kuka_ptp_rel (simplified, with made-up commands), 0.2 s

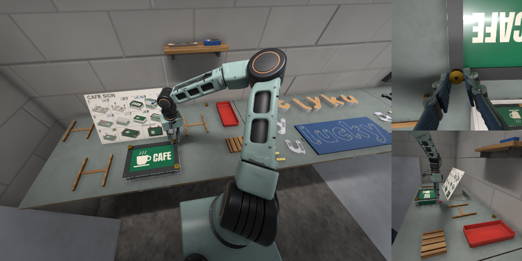R joints 29 59 72 113 -65 63 -122, 442 178 87, 0 2 -100, -25 97 2, 25. Torso joints 379. Base. Head -8 50. Camera -4 123 690, 63 -9 -77, -15 -99 0

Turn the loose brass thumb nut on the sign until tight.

PTP_REL {A1 -1.32, A2 -2.58, A3 -2.45, A4 0.07, A5 2.03, A6 -2.27, A7 14.40}
GRIP(0.3)
